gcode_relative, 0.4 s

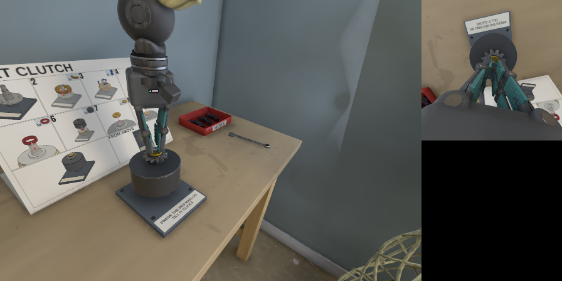R 839 -307 149, 0 1 -100, 97 26 1, 12. Camera 804 76 375, -20 -84 -50, -98 18 10

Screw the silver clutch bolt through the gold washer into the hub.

G91 G1 X-5.6 Y-0.5 Z-0.2 A0.1 B-0.1 C-22.3 S9.2
